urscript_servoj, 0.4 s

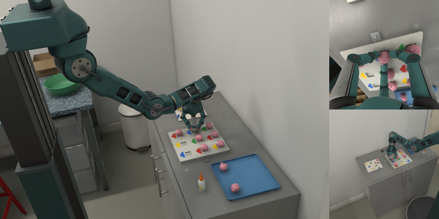R joints -24 36 58 38 -110 72, 477 246 40, 0 0 -100, 77 -64 0, 26, tips 0 -21 152, 20 11 152, -18 10 152. Torso joints 706. Base. Camera 251 -992 943, 7 84 -53, 98 -15 -11
servoj([-0.4196, 0.6355, 1.0101, 0.6591, -1.9193, 1.2584])
rq_move(210)
set_thumb([0.000, -0.021, 0.152])
set_index([0.020, 0.011, 0.152])
set_middle([-0.018, 0.010, 0.152])
set_torso([0.706])
set_base([0.000, 0.000, 0.0000])

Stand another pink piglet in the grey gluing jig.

servoj([-0.4190, 0.6357, 0.9947, 0.6565, -1.9039, 1.2509])
rq_move(204)
set_thumb([0.000, -0.023, 0.152])
set_index([0.022, 0.013, 0.152])
set_middle([-0.020, 0.011, 0.153])
set_base([0.000, 0.000, 0.0001])
